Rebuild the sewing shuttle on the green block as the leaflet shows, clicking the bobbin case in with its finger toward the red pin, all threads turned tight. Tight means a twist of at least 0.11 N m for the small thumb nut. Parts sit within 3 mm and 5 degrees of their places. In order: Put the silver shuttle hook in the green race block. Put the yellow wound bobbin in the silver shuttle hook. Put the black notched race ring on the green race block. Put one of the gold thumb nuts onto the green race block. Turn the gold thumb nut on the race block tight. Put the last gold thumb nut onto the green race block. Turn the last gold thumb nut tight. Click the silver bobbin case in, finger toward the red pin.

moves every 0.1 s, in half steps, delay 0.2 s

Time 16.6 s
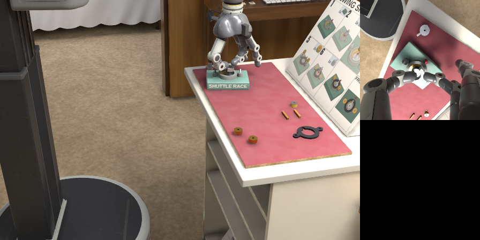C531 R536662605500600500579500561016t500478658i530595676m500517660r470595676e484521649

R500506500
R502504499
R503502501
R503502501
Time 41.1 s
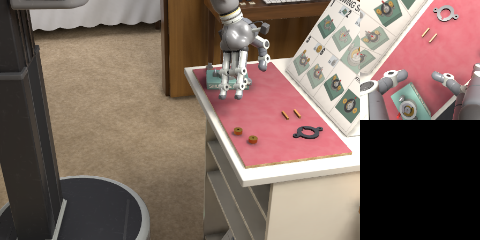C531 R554655572541591492440520423055t500460663i530624657m500538666r470623659e485550662

R567512396487476519500
R556512414496480527500e546532390
R545512432501486529500
R537510446505490528500
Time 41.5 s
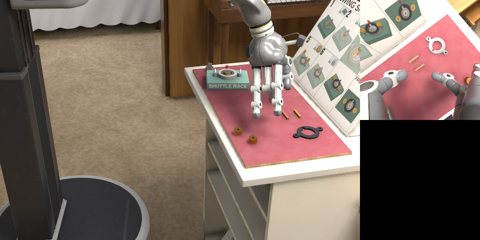C531 R569657549534594489455506411055t500460663i530624657m500538666r470623659e498561641

R529510455506492525500
R525510460507492521500
R524512465507492521500
R523514467505496515500
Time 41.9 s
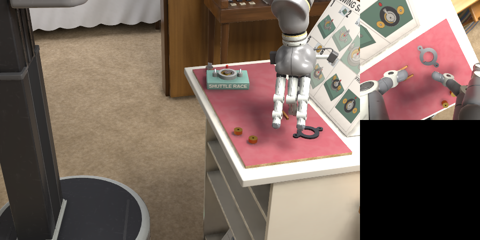C531 R576660538513599495462500408055t500460663i530624657m500538666r470623659e505565616

R521518468505498509500
R518520473504496507500
R511514482504498505500
hold
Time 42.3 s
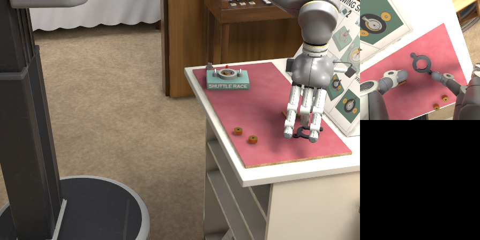C531 R581664530501600499465500406055t500460663i530624657m500538666r470623659e505569593

hold
hold
R502500499
hold
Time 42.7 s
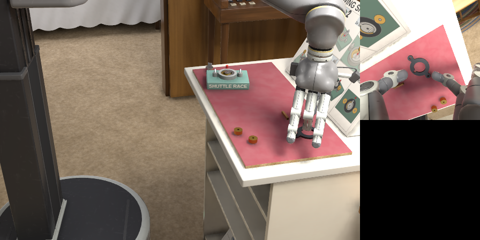C531 R581665529500600500465500406055t500460663i530624657m500538666r470623659e503572584

hold
hold
hold
hold
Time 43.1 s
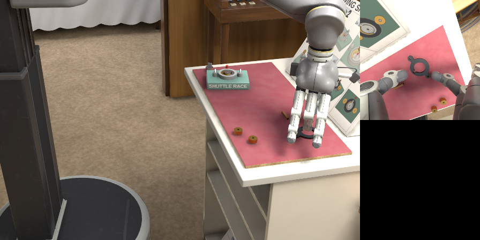C531 R582665529500600500465500406055t500460663i530624657m500538666r470623659e503572584

R500514500
R499528503498498501500
R499536503
R501532502
R500524500
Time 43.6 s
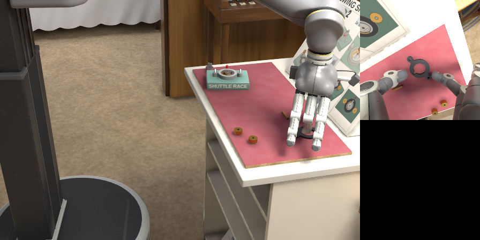C531 R581668529500600500466500406055t500460663i530624657m500538666r470623659e503574583

R502514499
hold
R499508498
hold
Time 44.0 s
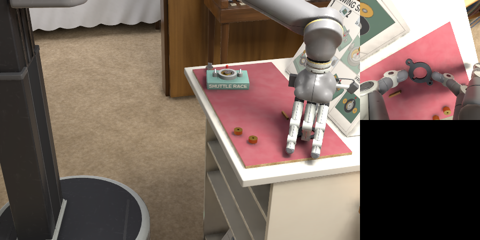C531 R582673529500600500466500406054t500460663i530624657m500538666r470623659e502577580

Rm500501500
Rt500502498m500496494r500502498
R500510500t500505496m500495495
Rt500505496m500495496
R497506497m500501500
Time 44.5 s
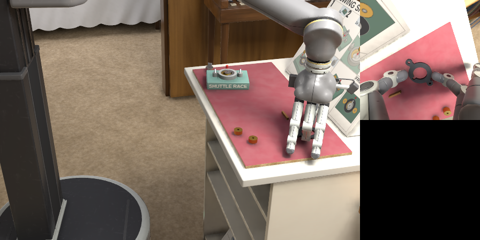C531 R582673529500600500466500406053t500460662i530624657m500537664r470622659e502577580

Rt500499503m500498500
Rt500500504i500497503m500495499r500500499
R500504500i500495505m500495499r500498501
Rt500502502i500494505r500498502
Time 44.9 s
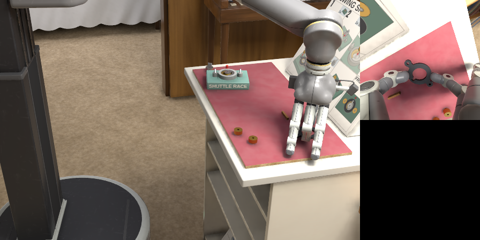C531 R582674529500600500466500406048t500463658i530624657m500534660r470622660e501578580

hold
Ri500498501r500501499
Ri500501499
hold
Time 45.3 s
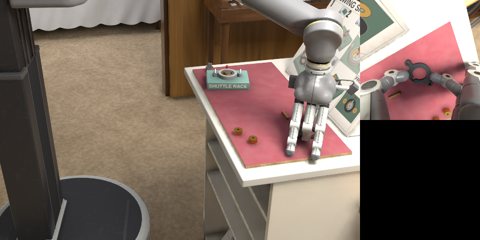C531 R582673529500600500466500406047t500463661i530616664m500534660r470617664e501578580

R498500501
R498492501
R500480500t500503499m500494498
R501472502t500504496r500503498
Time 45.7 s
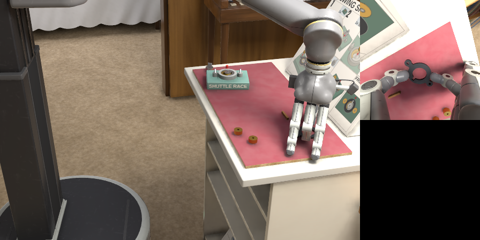C531 R582673529500600500466500406047t500462661i530613667m500533661r470615665e502577580

R501480502t500505495i500503498m500494498r500502498
Ri500502499r500501499
R499500498t500506497i500500499m500492498r500498501
Ri500498501m500491497r500494504
